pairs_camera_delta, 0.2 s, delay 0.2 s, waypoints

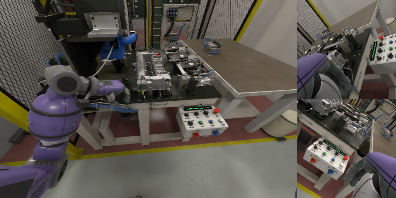R 525 218 205, -1 69 72, -8 -72 69, 65, tips 16 7 124, 24 86 125, 6 87 125, -10 40 66. L -116 15 453, 13 61 78, -73 59 -34, 21, tips 15 -29 124, 23 -65 125, 6 -65 125, -10 -40 66. Base. Head 6 45. Camera 1426, 0 -71 -71

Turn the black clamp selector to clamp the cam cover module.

R: position x=-9 y=+6 z=+18 rotation rx=+0.0 ry=+0.3 rz=-0.1 grip=-9 thumb thumb_x=-1 thumb_y=+5 thumb_z=+0 index index_x=+0 index_y=-5 index_z=+0 middle middle_x=+0 middle_y=-4 middle_z=+0 ring ring_x=+0 ring_y=+0 ring_z=+0 | L: position x=+0 y=+1 z=-1 rotation rx=+0.0 ry=-0.4 rz=-0.4 grip=+1 thumb thumb_x=+0 thumb_y=+0 thumb_z=+0 index index_x=+0 index_y=+1 index_z=+0 ring ring_x=+0 ring_y=+0 ring_z=+0 | head pan=+0.2 tilt=-0.1
